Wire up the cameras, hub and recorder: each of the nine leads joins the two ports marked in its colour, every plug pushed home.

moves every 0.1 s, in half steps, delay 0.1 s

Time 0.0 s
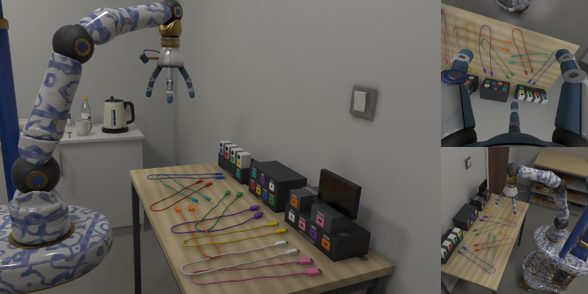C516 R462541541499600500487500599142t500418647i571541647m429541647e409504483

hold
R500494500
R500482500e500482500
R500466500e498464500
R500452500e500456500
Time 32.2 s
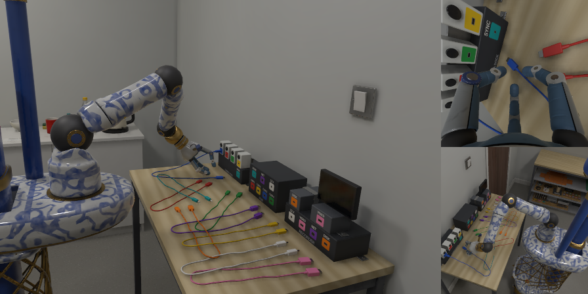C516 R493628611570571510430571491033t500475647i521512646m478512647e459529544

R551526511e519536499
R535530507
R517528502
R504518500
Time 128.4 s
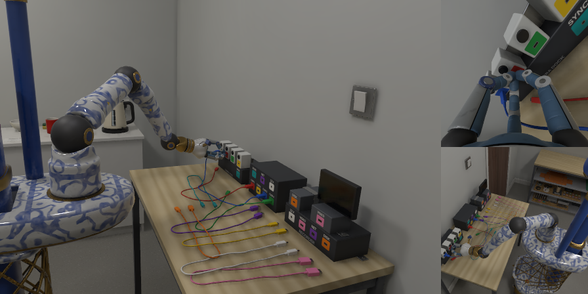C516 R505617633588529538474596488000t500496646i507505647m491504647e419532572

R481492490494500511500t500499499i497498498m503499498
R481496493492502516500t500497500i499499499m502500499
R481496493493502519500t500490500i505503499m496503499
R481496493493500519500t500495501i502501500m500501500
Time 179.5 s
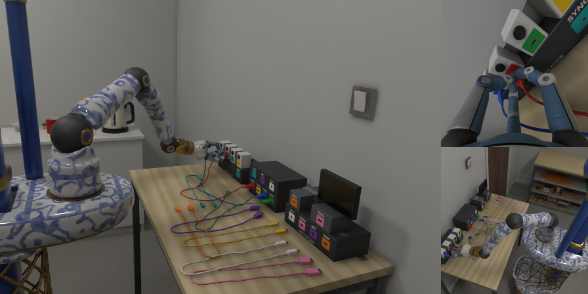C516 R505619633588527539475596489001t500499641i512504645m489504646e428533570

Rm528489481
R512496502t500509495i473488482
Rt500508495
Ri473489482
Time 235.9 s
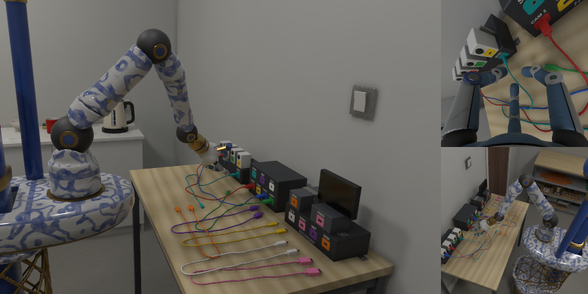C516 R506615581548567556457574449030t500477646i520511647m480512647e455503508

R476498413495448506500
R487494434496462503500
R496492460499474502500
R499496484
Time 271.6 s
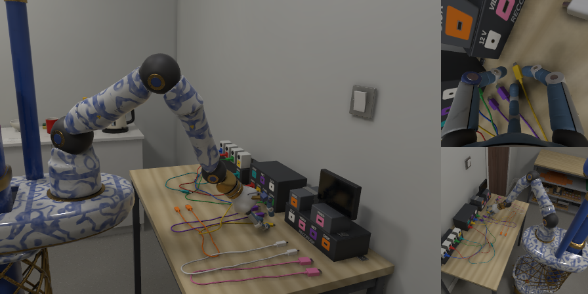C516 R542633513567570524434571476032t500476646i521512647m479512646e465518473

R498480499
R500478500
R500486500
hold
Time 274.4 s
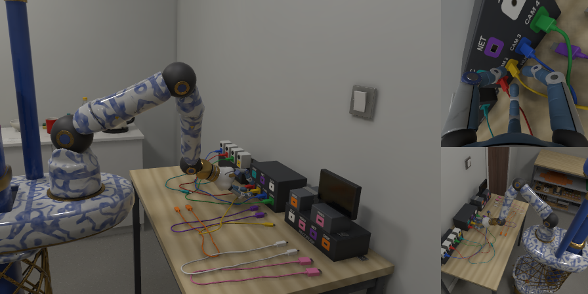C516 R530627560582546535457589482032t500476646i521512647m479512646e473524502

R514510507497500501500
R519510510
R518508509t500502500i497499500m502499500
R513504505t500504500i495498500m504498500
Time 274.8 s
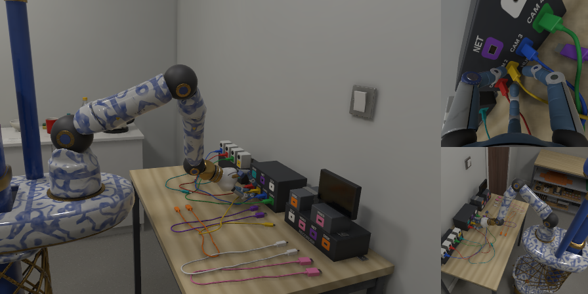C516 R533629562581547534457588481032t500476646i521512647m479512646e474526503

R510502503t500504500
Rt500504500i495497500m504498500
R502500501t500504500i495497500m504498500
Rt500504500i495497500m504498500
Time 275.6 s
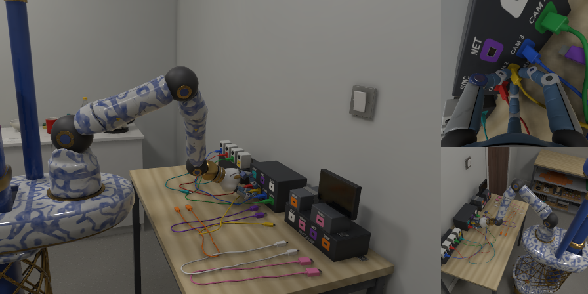C516 R535629563581547534457588481018t500486646i516509647m484509647e474527504

Rt500504501
Rt500504500
Rt500505500
Rt500501499m501499499
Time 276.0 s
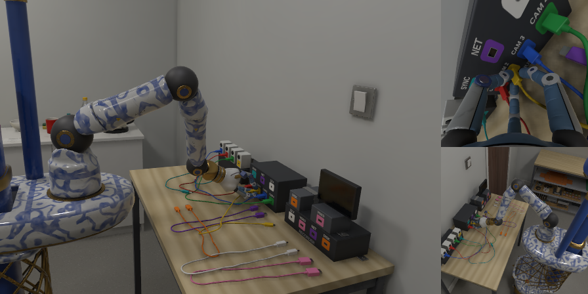C516 R535629563581547534457588481015t500491647i516509647m483509647e474527504

Rt500505497i493496497m507496497
R501500498t500507496i489494495m510494495
R501498498t500508496i489494494m511494495
Rt500509495i488494493m512494494
R500496500t500509495i487493493m514493493
Ri487493493
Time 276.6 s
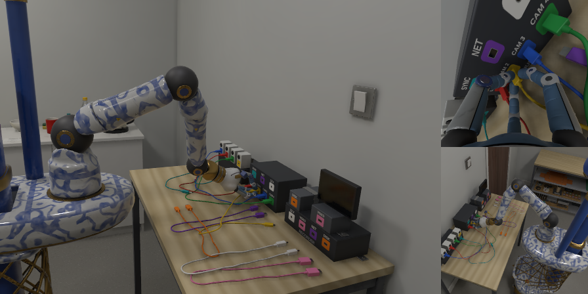C516 R535629563581547534457588481010t500493645i514508646m485508646e474527504

R495498497t500509495i486492492m515493492
R489498494t500510495i484491491m517492491
R484498492t500512493i482491489m518491489
R480500492t500513493i481491489m519491489
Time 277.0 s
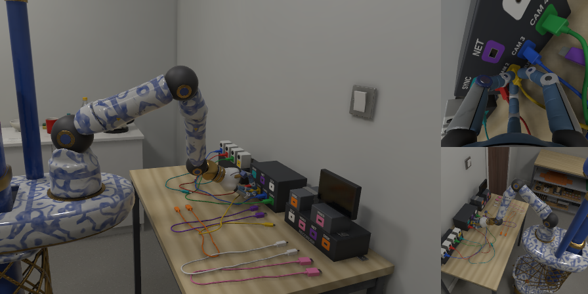C516 R535629562582547534457588481009t500493645i514506646m486507646e474527504

R477500492m519492489
R478498491i481492489
R483498493t500506497i486495493m514495493
R483500493
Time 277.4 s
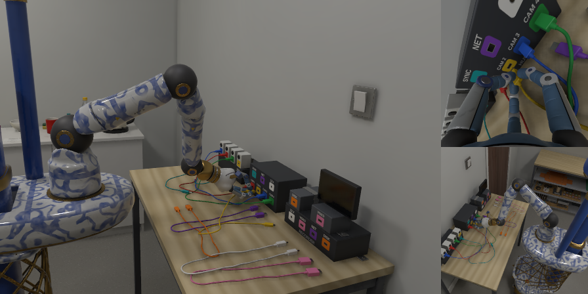C516 R531628561582547534457588481008t500495645i513506646m486507646e474526503

hold
Ri486496492
hold
hold
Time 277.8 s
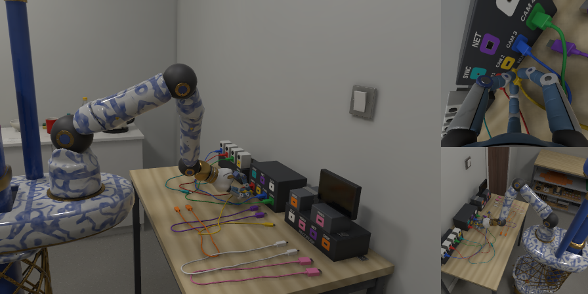C516 R529628560581547534457588481009t500494645i514507646m486507646e473525502

R495492497499498502500
R488480494498494504500t500505497i486496494m513495493
R477464488498492508500i487497494m513496493e469448486
R468448483496488512500
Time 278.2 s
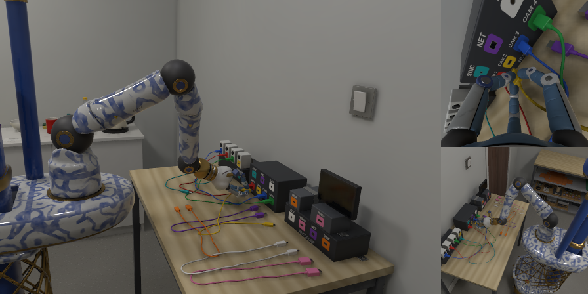C516 R527626559580549536456587479009t500494645i514507646m486508646e472523501

R461436475494478512500
R458430464493470514500t500505497i485495492m515494492e428422417
R454428454493460514500t500506496i484494491m516494491e418434389
R450428445494452512500t500507496i483494491m517493491
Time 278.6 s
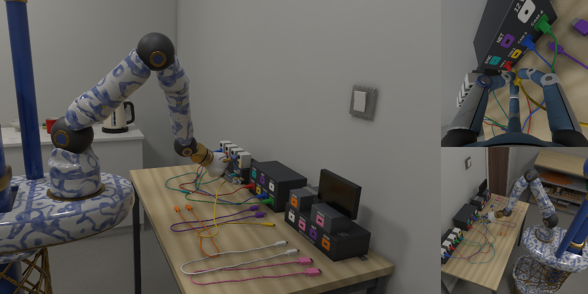C516 R518611553567557547453582467009t500494645i513507646m486508646e459506491

R447434441492448511500m517494491
R451438443490448511500t500506497
R457434439488448510500i483495492e429578303
R457420435490446506500e433604323
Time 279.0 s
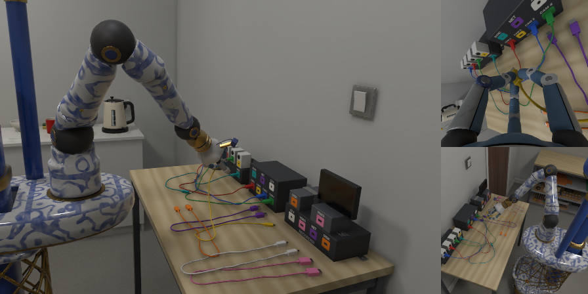C516 R507597541542566562463575445009t500494645i513507645m486508645e441501460

R447412434492442507500
R444416426493444505500i483495491
R442422425495448504500
R441426424495452504500e462548455
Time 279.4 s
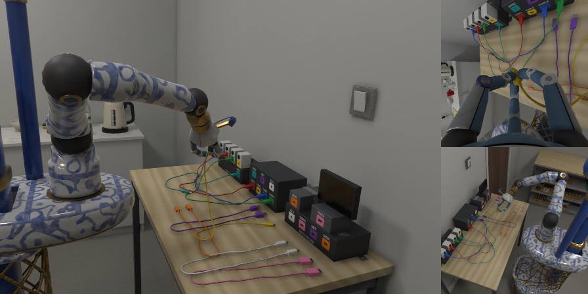C516 R494579526514572568486569429009t500494645i513508646m486508646e427519431

R439428423494454503500t500505497e468534470
R438428420495454502500m518494491e473524479
R440434426495456502500e479516484
R437444435495456502500t500505498e485512490
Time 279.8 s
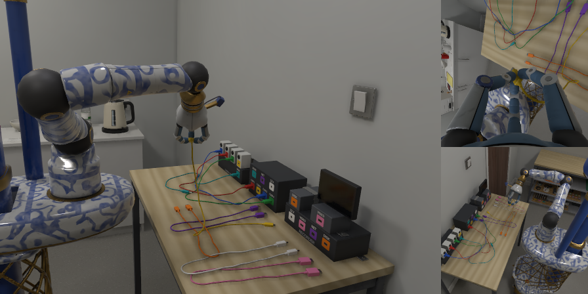C516 R480564508493575565510566425009t500494645i513507646m486508646e418527424

R435466455496460503500m518494490e489512492
R438500488499468502500e494516490
R444532520501476503500i482495491e498518490
R452554549503486504500e506520492
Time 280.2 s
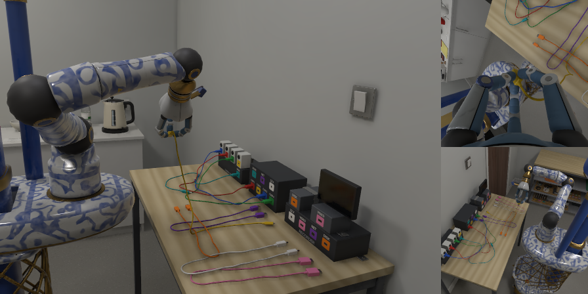C516 R466561502477577559529563429009t500494645i513507646m486508646e415529422

R458566568505494503500t500503498i484496492m517495491e512518495
R463572575t500505498i483495491m518494490e519514499
R465574576505500503500i482495491e529514501
R469576576505502503500t500505498e537510506
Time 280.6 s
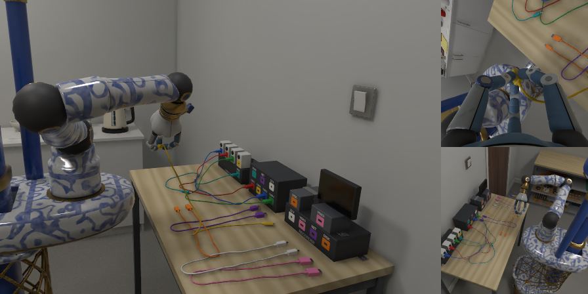C516 R457576517472575560532566432009t500494645i513507646m486508646e417533421

R470578575506504501500e544510512
R473582574i482496491e552508513
R475582570504504500500e562506523
R476582571504504500500e571500533
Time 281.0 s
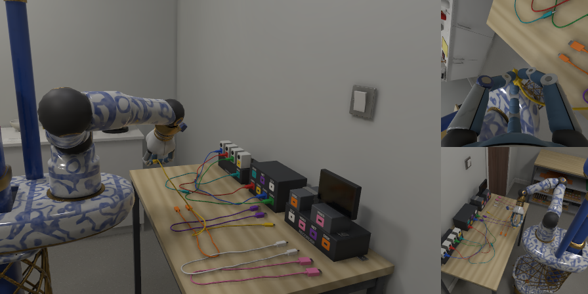C516 R450596535472572563529569434009t500494645i513508646m486508646e432535425

R477578569504504500500t500504498i483496491e577496543
R481574567m518495490e581492552
R485570564
R485564560501502498500
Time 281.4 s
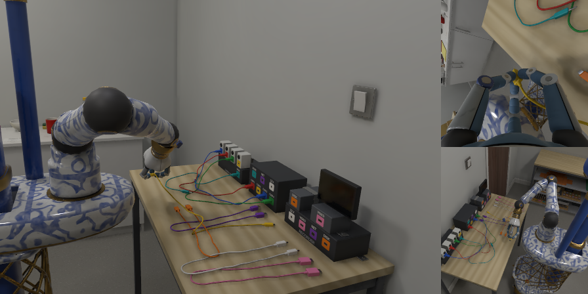C516 R445610548471571565528571435009t500494645i513508646m486508646e445535433

R484560557
R486558553
R490550549500502496500
R493536535t500503498
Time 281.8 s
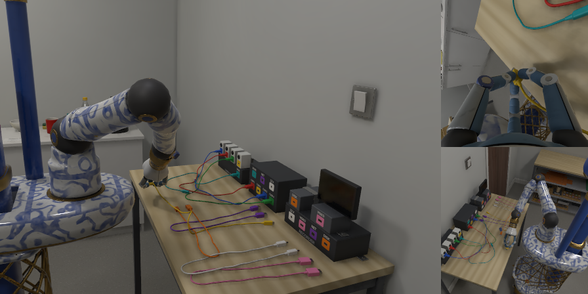C516 R441624561471570565527571435009t500494645i513508646m486508645e462531452

R496520521
R501508507
R502502501500502500500t500501499i486498493m514496493
Ri487498494m513497494
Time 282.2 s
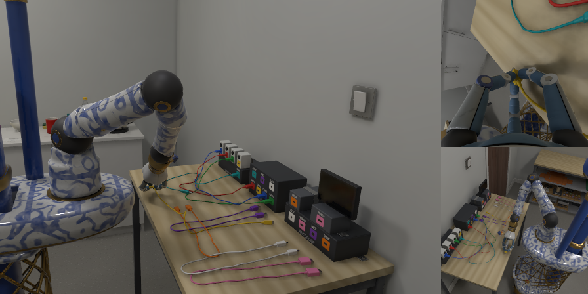C516 R440628565472571565528571435009t500494645i513508646m486508645e468528465

Ri486498493m514496493
Rt500501500i486497493
hold
hold
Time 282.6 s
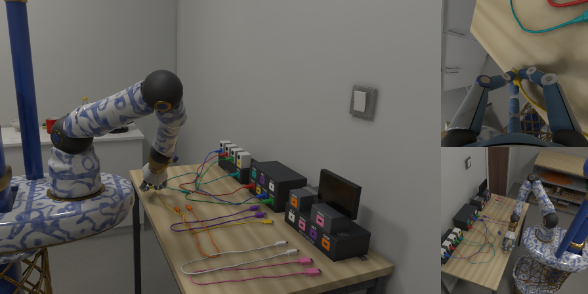C516 R440628565473571565527571435010t500493645i513508646m486508646e468527465

hold
hold
hold
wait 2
R495502509500498500500
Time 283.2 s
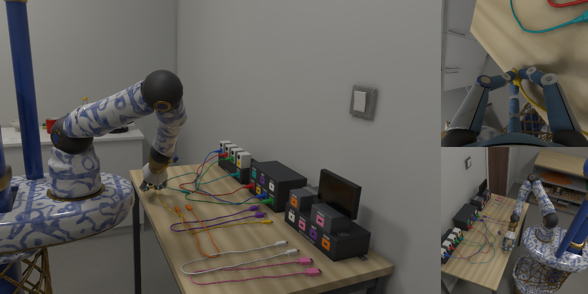C516 R440628565473571565527571435010t500493646i513508646m486508646e468527465

R489508517502496501500
R483514525504494502500
R479516527504494502500
R484516521502496501500
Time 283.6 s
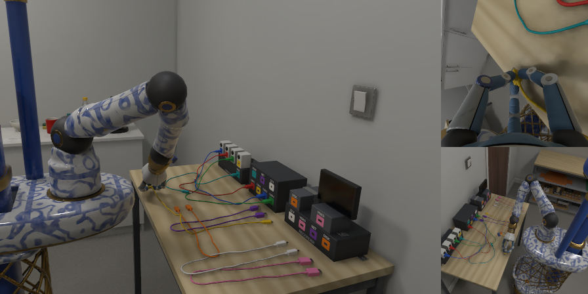C516 R438629568470569566529572437010t500493646i513508646m486508646e470529470

R493514510
R498510504501498498500
R500508500i490498495m511497495
R500504500t500501500i496499499m504499499
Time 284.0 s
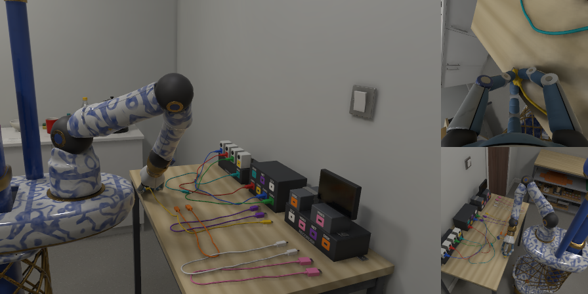C516 R436632571469569566530573438010t500493646i513508646m486508646e473530477

Rt500499500i500501500m499500500
Rt500498500i501501500m499501500
Rt500497500i501501500m499501500
Rt500497500i502501499m498501499
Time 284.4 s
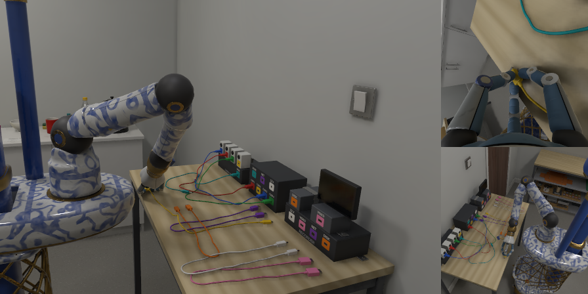C516 R436633571469569566530573438012t500493646i515508646m484508646e473530477

Rt500492500i505503500m495504500
Rt500484500i512507500m488508500
Rt500485501i513508501m487509501
Ri513509501m486510501
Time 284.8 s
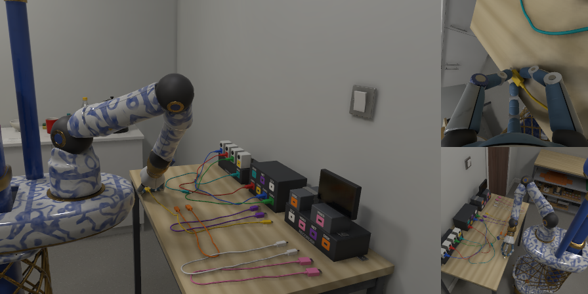C516 R436633571469569566530573438022t500484646i518510645m481510645e473530477

Ri511509502m488509502
R500502500m490509502
R500502500i508509502m491510503
R500502500
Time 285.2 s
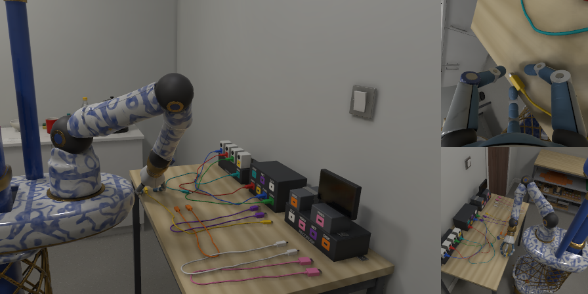C516 R436632571469569566530573438041t500474647i527513645m473513644e473530477

R500500500i506509503
R500496500m493510503
R500490500i504508503m494510503
R501480498
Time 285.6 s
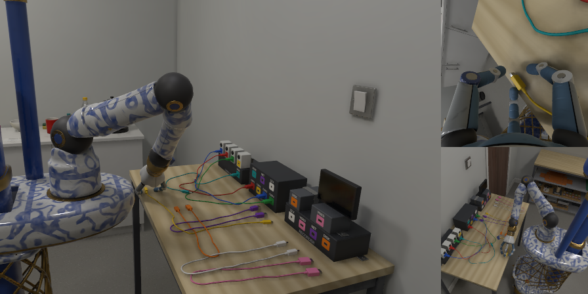C516 R436632571469569566530573438046t500474647i529516646m470516646e473529476

R501474498i501503501m498505502
R498480499i496496500m503497500
Ri493493499m508492499
Ri492492499m509491499
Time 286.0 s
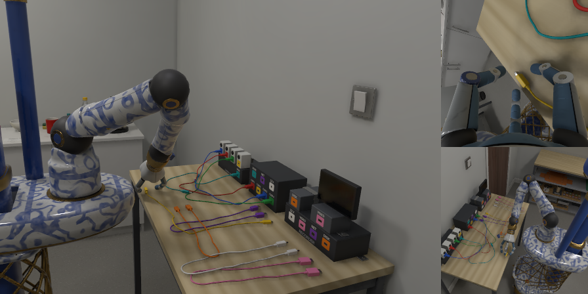C516 R436627571469569565530572438054t500474647i531521648m467523648e471527473

Ri493494499m508493499
R502500501
R508494497492504498500m503498499
R515484492483510493500t500502500i497498500m503498500
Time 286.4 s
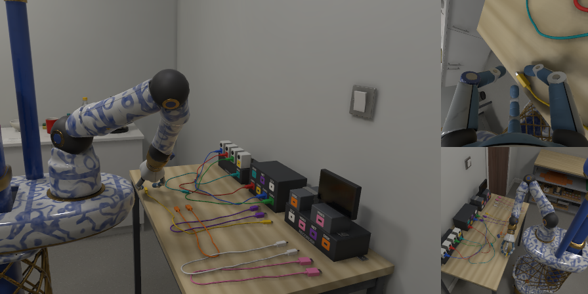C516 R436627571469569566530573438038t500474647i523513647m476514647e471527473

R531476484472520488500t500503499i496498498m504497498
R551470472466530487500t500507497i491495496m509495496
R572474457477542492500t500501500i499500500m501499500
R592484440492552498500i502501501
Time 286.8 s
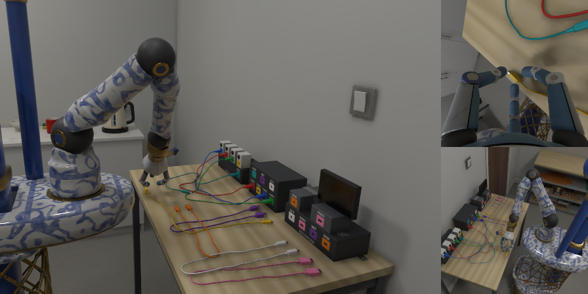C516 R443623567483582555525557422029t500477646i519511645m480511645e458506483

R605494428505560498500i504502502
R611500425514564498500
R615500422518566496500e481506445
R618500422517566493500
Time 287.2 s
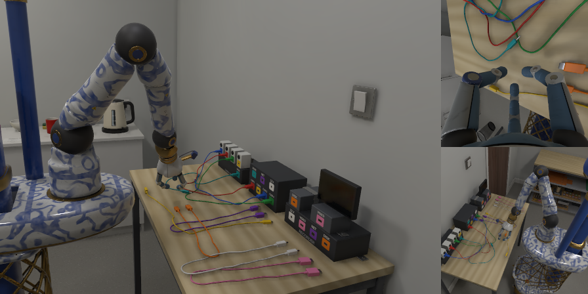C516 R466621553507581558490558419031t500477646i520512646m480512647e450502472

R616500425514566491500
R616500425509566491500
R616498425505568494500e506498514
R615498427504568493500e515498528
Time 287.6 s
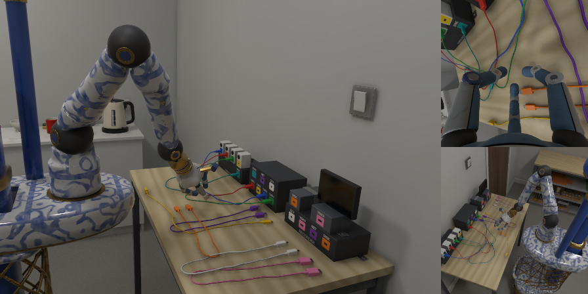C516 R496621534542574553453568443031t500477646i520512646m479512647e449503467

R614500429502566492500e522500543
R609502433501562494500e529504549
R594510445500554496500e532512546
R574516457500542496500e535518541
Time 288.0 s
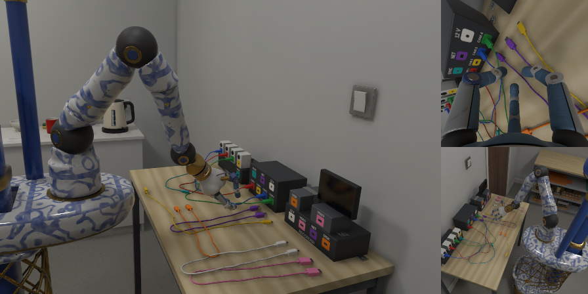C516 R518622520562571532436570469031t500477646i520512646m479512647e452504473

R549518471499528497500e529516531
R526514484498516499500e520512522
R511508497498508499500e511508513
hold
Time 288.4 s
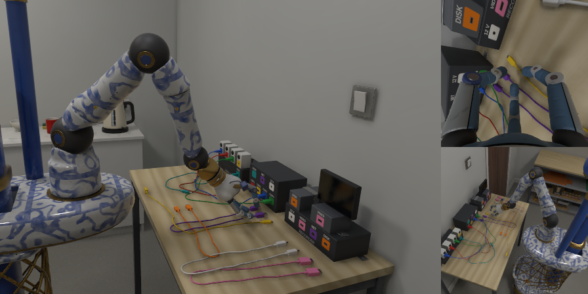C516 R530625513569571517431571484031t500477646i520512646m479512647e458507479

hold
hold
R500500500
R502502501
R517506507
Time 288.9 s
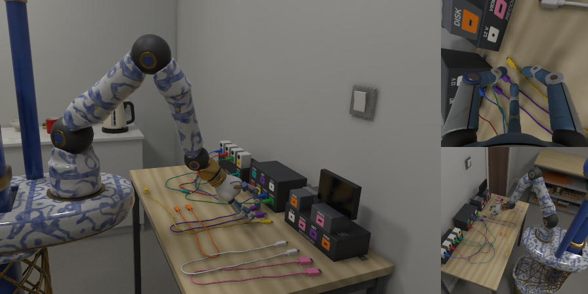C516 R530626513569571516431571485031t500477646i520512646m479512647e459508479

R534510513500502500500
R549518519500504500500
R556524522
R539528516500502500500
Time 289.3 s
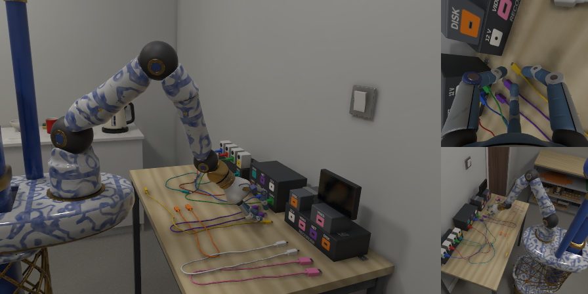C516 R538629516569571515431571486031t500477646i520512646m479512647e463511482

R519528507
R506520501
R503514499
R500506500
